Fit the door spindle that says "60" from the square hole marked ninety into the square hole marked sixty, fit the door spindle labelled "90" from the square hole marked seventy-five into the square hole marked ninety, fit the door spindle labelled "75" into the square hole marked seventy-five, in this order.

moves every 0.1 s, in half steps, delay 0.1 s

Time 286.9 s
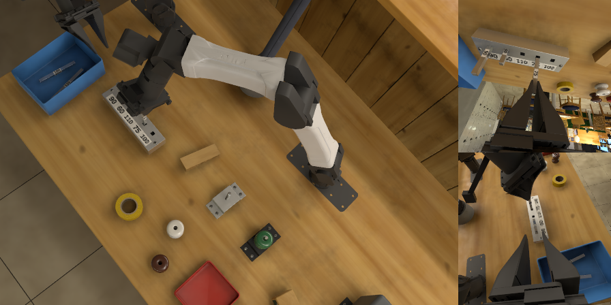C570 R459745386545563437420497439026 L481764358461587470561500421007

L501518501494500503500
L499522499
L494520494
L492510494
L490504496
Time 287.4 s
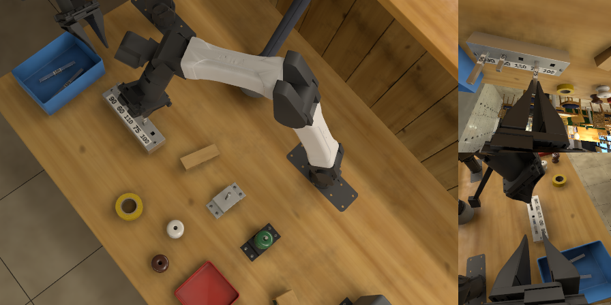C570 R459745386545563437420497439026 L481768357460586468561499421007

L493504496
L494506497
L494508497
hold
L494504494
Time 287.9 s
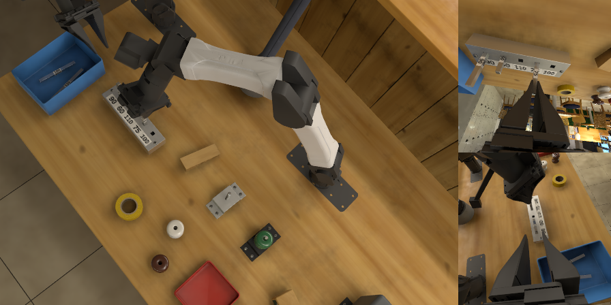C570 R459745386545563437420497439026 L481769357460586468561498420007

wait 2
L499512501
L503522503
L501524499
L501518499500500500500
L501514499
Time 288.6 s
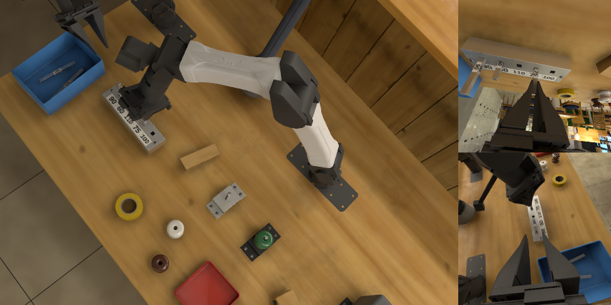C570 R459745386545563437420497439026 L481772358460586468561499421007

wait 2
L500506500500500500519
L500504500
L500502503
L500498500
L506480503
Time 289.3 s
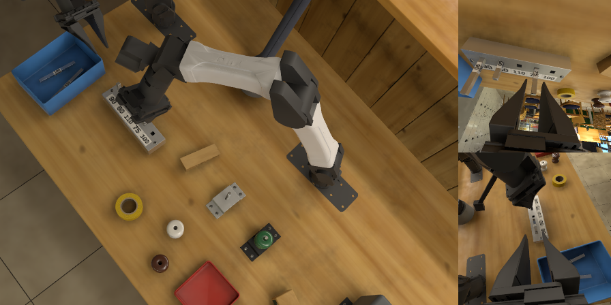C570 R459745386545563437420497439026 L481772357460586468561499421026

L511456509
L514428509
L515410513
L515418513
L513436510
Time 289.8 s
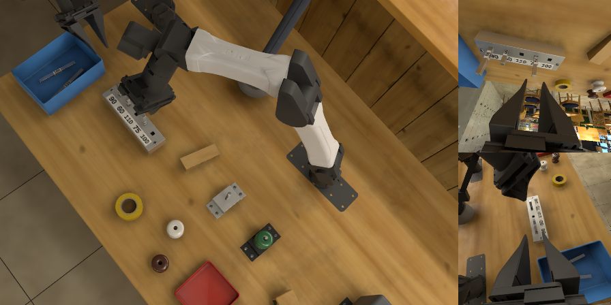C570 R459745386545563437420497439026 L484760360461586468560498420026

L508462506
hold
L501492499
hold
hold
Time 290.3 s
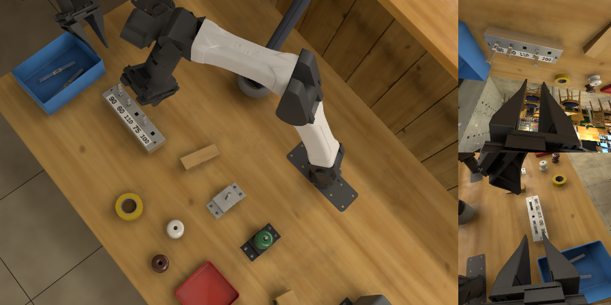C570 R459745386545563437420497439026 L485754360460586468561499420026

hold
hold
hold
hold
hold
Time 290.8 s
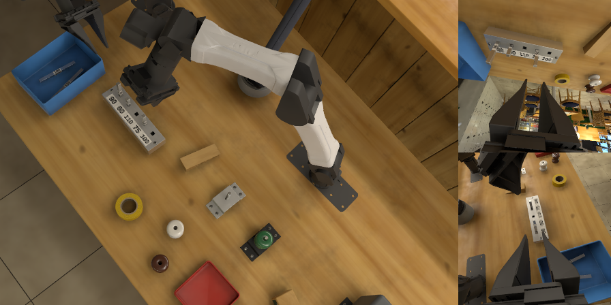C570 R459745386545563437420497439026 L485754361460586469560499420026

done
